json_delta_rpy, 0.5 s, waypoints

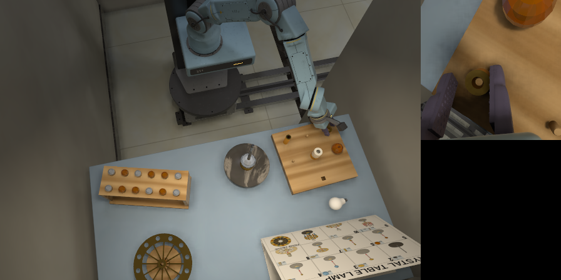R 637 361 801, 42 41 -81, 71 -71 0, 37. Base. Camera 996 -148 1947, -35 6 -94, 21 98 -2

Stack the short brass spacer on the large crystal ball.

{"arm": {"position": {"x": -0.1, "y": 0.2, "z": 1.0}, "grip": 0.00}}
